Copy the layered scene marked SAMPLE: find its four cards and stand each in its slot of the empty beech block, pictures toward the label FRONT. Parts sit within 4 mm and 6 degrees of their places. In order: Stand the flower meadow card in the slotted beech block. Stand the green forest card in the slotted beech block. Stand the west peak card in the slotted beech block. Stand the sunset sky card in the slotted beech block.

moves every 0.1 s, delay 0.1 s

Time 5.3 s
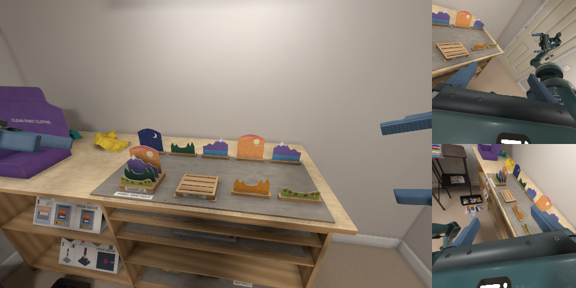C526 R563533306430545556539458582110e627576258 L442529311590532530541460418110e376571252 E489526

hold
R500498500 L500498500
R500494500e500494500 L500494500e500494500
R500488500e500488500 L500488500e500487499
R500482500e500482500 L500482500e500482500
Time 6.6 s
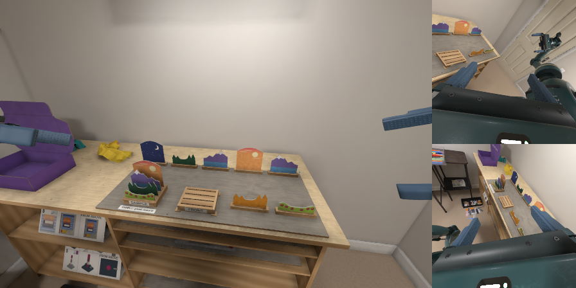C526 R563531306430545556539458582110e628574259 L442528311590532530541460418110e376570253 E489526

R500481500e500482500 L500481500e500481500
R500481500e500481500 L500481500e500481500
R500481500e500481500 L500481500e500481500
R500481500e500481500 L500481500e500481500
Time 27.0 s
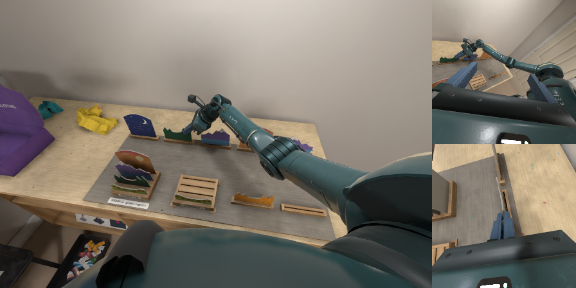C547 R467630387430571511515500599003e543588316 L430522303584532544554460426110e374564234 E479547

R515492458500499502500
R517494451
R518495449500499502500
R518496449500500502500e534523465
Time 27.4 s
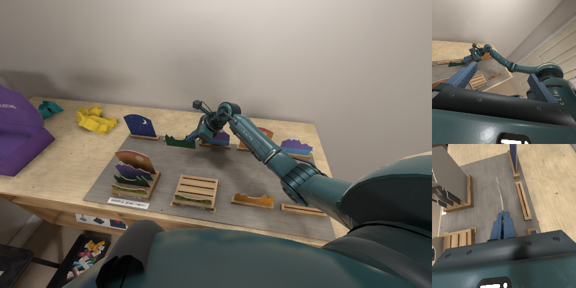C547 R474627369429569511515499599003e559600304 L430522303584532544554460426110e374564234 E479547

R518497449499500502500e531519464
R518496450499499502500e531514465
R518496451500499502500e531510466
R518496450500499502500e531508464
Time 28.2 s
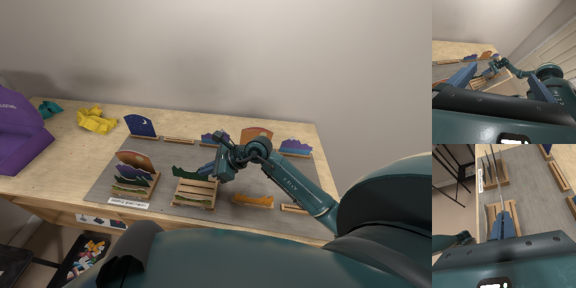C547 R489623330425566512515499599003e584608275 L430522303584532544554460426110e374564234 E479547

R509502477
R505506487
R502509496
R500507500
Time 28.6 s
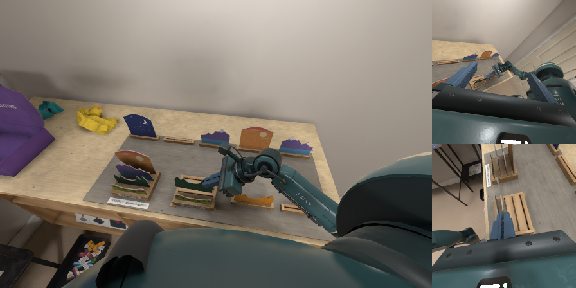C547 R492625323425565511515500599003e588607269 L430522303584532544554460426110e374564234 E479547

hold
hold
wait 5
R500505500
R500509500e497503494
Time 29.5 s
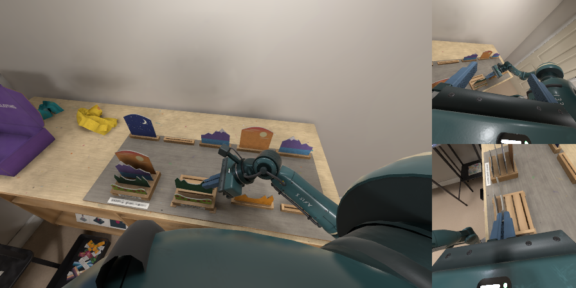C547 R492627323425565511515500599003e588607269 L430522303584532544554460426110e374564234 E479547

R500510500e497503494
R500509501
R500508501
R500506500
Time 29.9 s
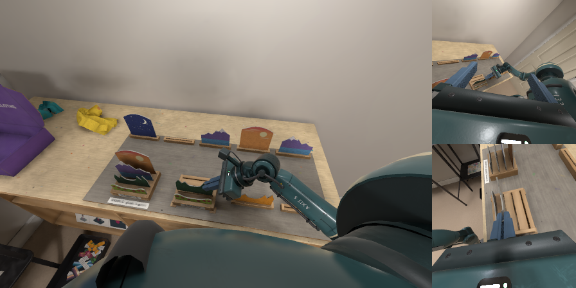C547 R492631324425565511515500599003e587608267 L430522303584532544554460426110e374564234 E479547

R500504500
R500504500500501501500
R502504500
R503504500
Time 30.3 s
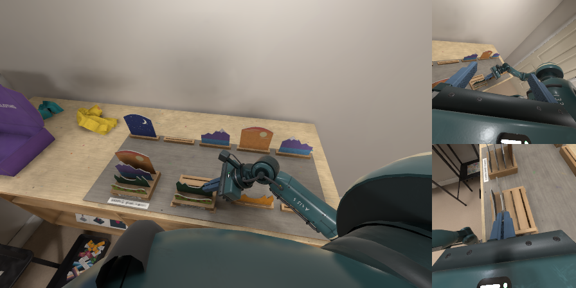C547 R492632323425565512515500599003e587608267 L430522303584532544554460426110e374564234 E479547

R502505500499500498500
R499506500499500496500
R497506500499500494500
R497506501500500495500
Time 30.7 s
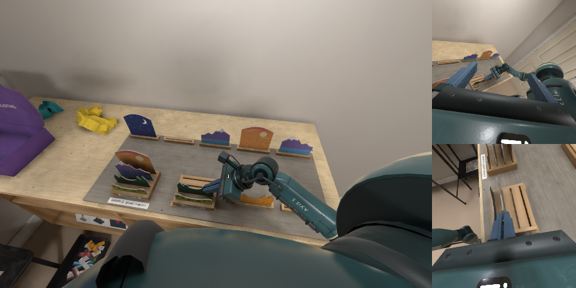C547 R492635323428568511515500599003e586608267 L430522303584532544554460426110e374564234 E479547

R498504501500500497500
hold
hold
R500503500500500499514
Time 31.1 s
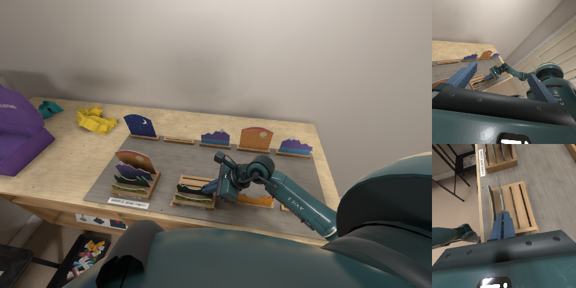C547 R491635324430570511515500599003e585609268 L430522303584532544554460426110e374564234 E479547

hold
hold
hold
R500497500
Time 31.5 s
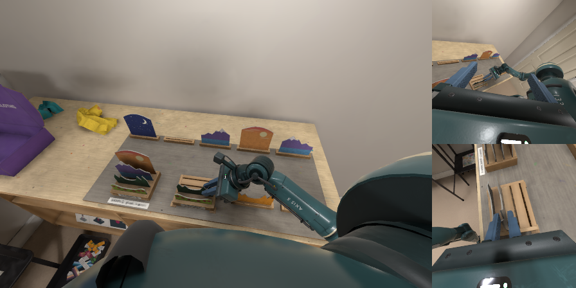C547 R491636324430571511515500599017e585609268 L430522303584532544554460426110e374564234 E479547

R500487500
R501476501
R508469505
R517470510500500500503
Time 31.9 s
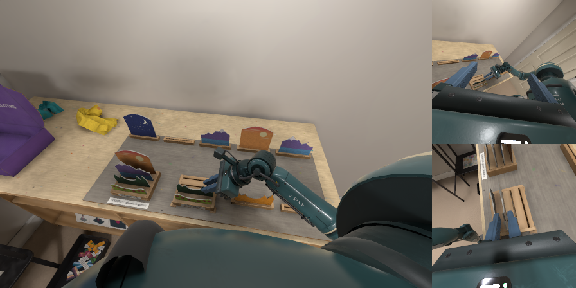C547 R492627324430571511516500599017e587608271 L430522303584532544554460426110e374564234 E479547

R530478518
R540488524499499499500e523484508
R545494527499499498500e523483506
R546496528e522483505
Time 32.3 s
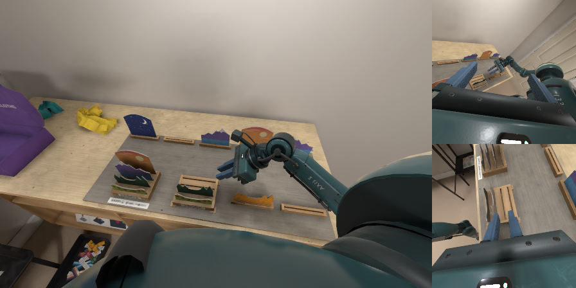C547 R507621333431572510515500599020e595602275 L430522303584532544554460426110e374564234 E479547

R547497528500500498500e521483505
R546497528500500498504e518484505
R546496529e516484506
R546496529500501498504e513485507
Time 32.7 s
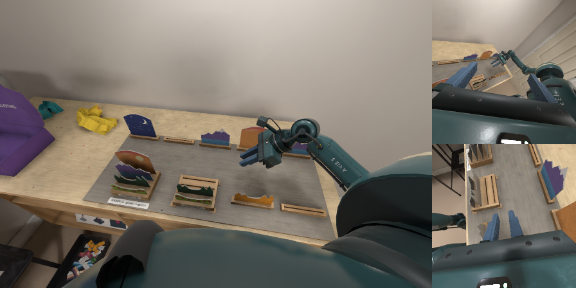C547 R527619345432573510515500599024e603595277 L430522303584532544554460426110e374564234 E479547

R547496529e511486509
R546496528500500498500e509486511
R546497528e507486513
R547496528500500498503e506486515
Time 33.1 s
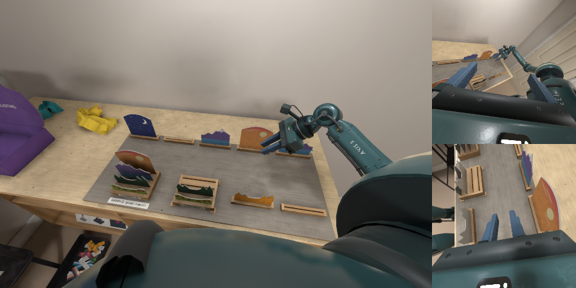C547 R546618357434574510515500599025e607589282 L430522303584532544554460426110e374564234 E479547

R547496528e505486517
R547496529500500498500e503485519
R544497527499500498500e500485520
R542498525500501498500e499486520
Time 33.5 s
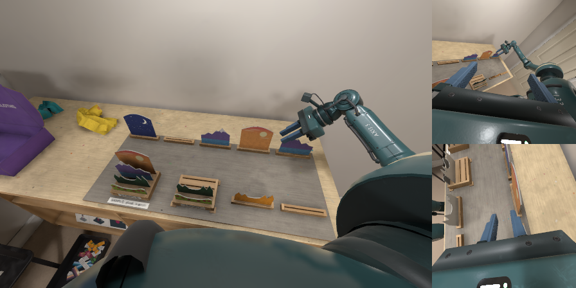C547 R566616369435576509515500599028e608583289 L430522303584532544554460426110e374564234 E479547

R533500519500501498500
R523502514500500498503
R512505507500500499500
R504507503
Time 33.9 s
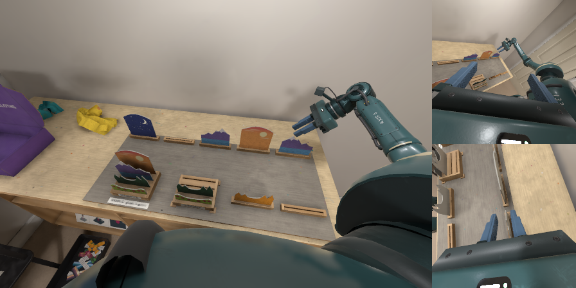C547 R576616375436576509515500599028e608579294 L430522303584532544554460426110e374564234 E479547

R500507500
R500504500
R500502500
hold
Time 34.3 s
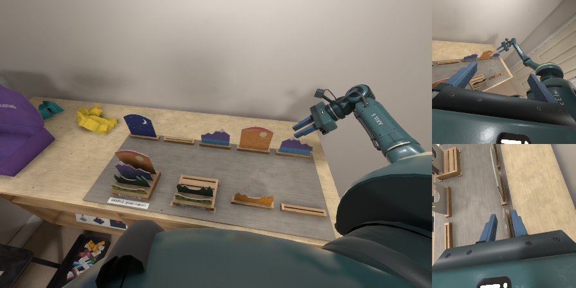C547 R576619375436577510515500599031e607580295 L430522303584532544554460426110e374564234 E479547

hold
hold
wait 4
R500510499500500500494
R499520497500500500485
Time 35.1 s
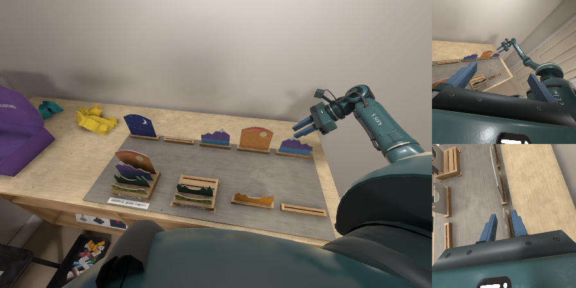C547 R576620375437577510515500599028e607580295 L430522303584532544554460426110e374564234 E479547

R499526497
R500525499500500500496
R500521500
R500515500
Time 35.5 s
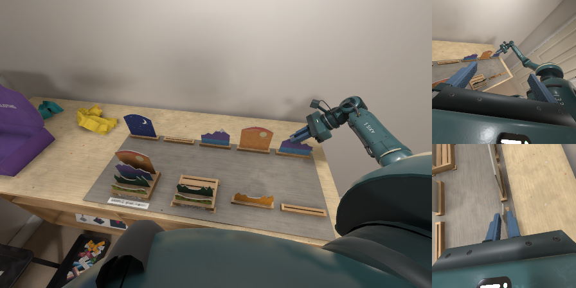C547 R576630374436577509515500599015e605583294 L430522303584532544554460426110e374564234 E479547

R501508501
hold
hold
R500500499500500500485
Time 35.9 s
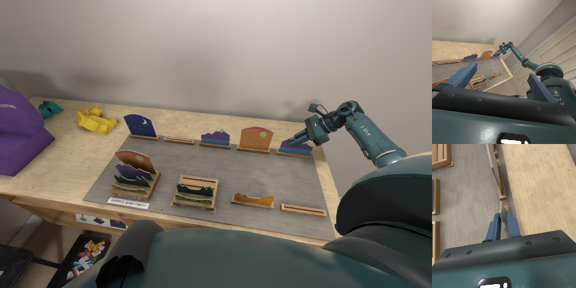C547 R576632374436577510515500599015e604584294 L430522303584532544554460426110e374564234 E479547

hold
R500500500
hold
hold
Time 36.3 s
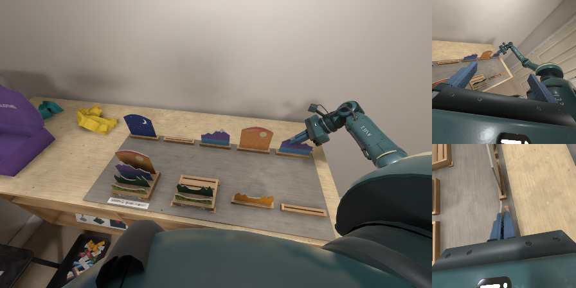C547 R576632374436577510515500599003e604584294 L430522303584532544554460426110e374564234 E479547

hold
R500498500
R500491500
R498483499
R491481496e504499495
R481483492e503503492
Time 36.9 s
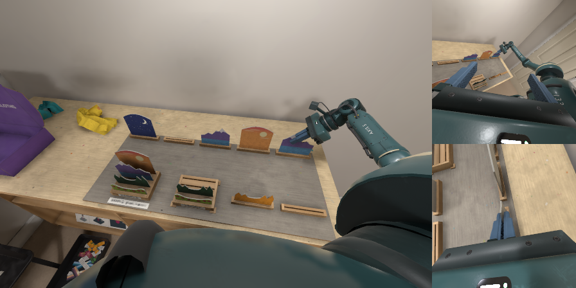C547 R575628374437577510515500599003e606583293 L430522303584532544554460426110e374564234 E479547

R467488487e502507488
R456492483500500499500e501509487
R451496480
R450497479499500499500
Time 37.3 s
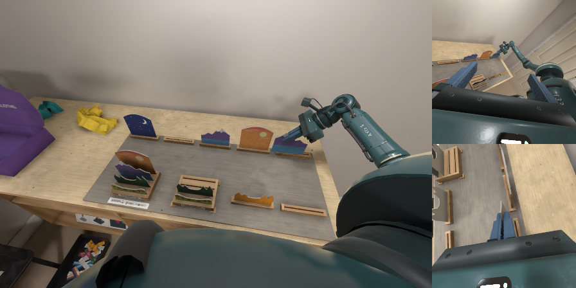C547 R561623368438578510515500599003e606586288 L430522303584532544554460426110e374564234 E479547

R449497479
R450497480e491511497
R450497479500499500500e488513499
R450497479500499499500e486513502
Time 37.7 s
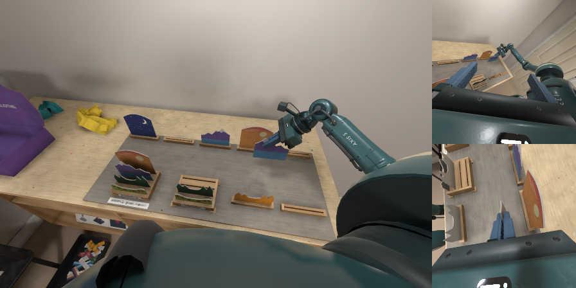C547 R540622359439578509515500599003e603590286 L430522303584532544554460426110e374564234 E479547

R450497480
R450497480500500499500
R450497480
R450497480500500499500
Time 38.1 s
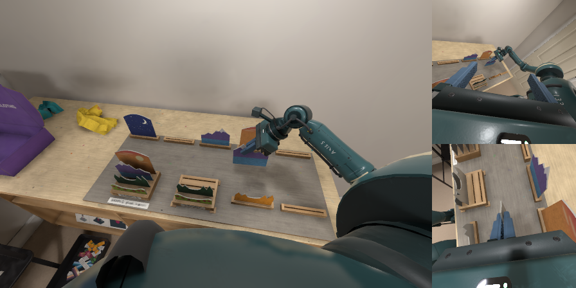C547 R519620351440580509515500599003e596595289 L430522303584532544554460426110e374564234 E479547

R450497479e470515509
R450497480500500499500e467516508
R450497480e465514509
R452497481500500499500e464511509
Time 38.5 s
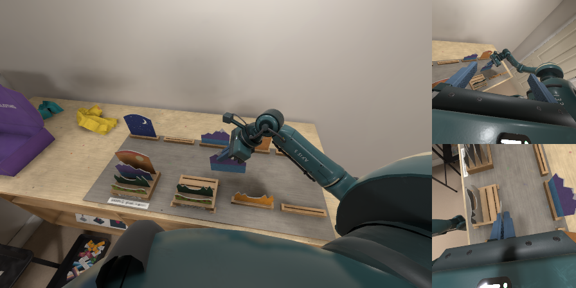C547 R498619343441580509515500599003e583601293 L430522303584532544554460426110e374564234 E479547

R455497481
R460498483500500499500
R468500487
R477503491
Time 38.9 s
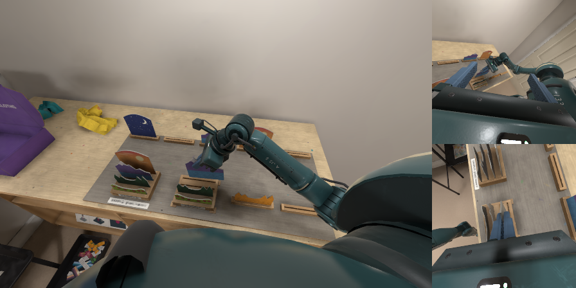C547 R481618336442581509515500599003e572604295 L430522303584532544554460426110e374564234 E479547

R488506495
R496509498
R500507500
hold
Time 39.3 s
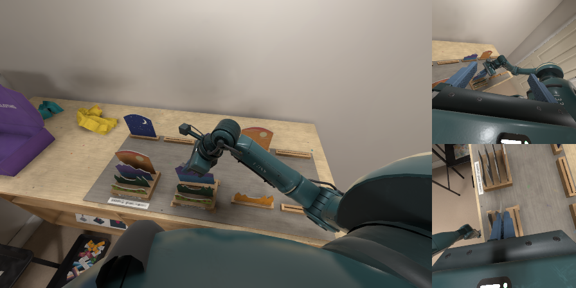C547 R475621333443581509515500599003e568605295 L430522303584532544554460426110e374564234 E479547

hold
R500500500
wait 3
R500503499
R500506499
R500509499
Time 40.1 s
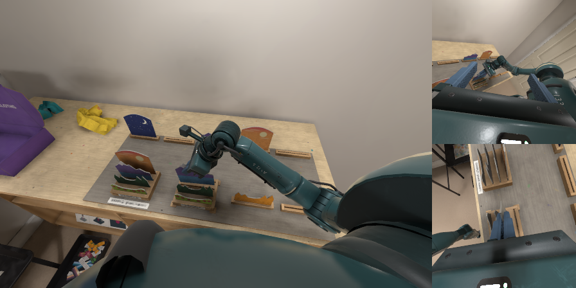C547 R475622333443581509515500599003e568605295 L430522303584532544554460426110e374564234 E479547

R500508499
R500507499
R500505500
R500505500
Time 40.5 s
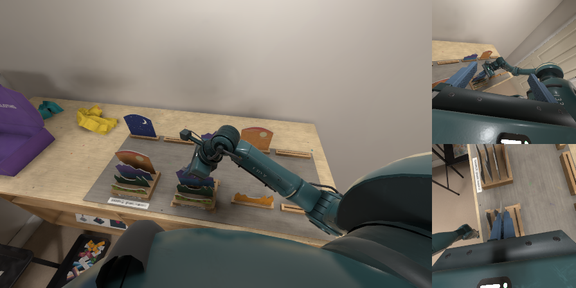C547 R475625333443581509515500599003e569606293 L430522303584532544554460426110e374564234 E479547

R500505500
R499504500
R498504500
R499504500499500502500
